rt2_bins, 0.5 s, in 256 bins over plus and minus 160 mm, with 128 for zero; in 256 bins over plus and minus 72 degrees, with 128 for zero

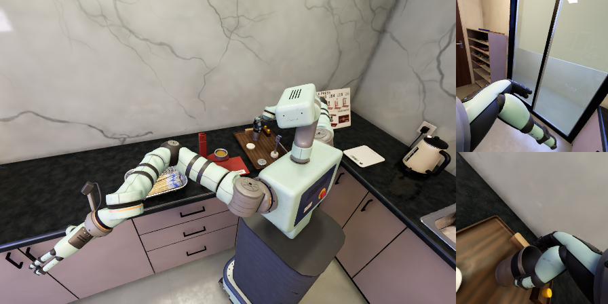R 570 -439 91, 0 0 -100, 93 -38 0, 50, tips 13 6 105, 18 68 105, 3 69 105. L 243 708 397, 67 47 -57, 58 -82 0, 81, tips 13 10 103, 18 -89 104, 3 -90 105. Base. Camera -205 583 918, 55 -53 -64, -67 -74 5

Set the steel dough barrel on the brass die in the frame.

0 127 132 143 128 127 132 144 128 128 128 128 128 128 128 128 128 128 128 128 128 128 128 0 128 128 128 128 128 128 128 128 128 128 128 128
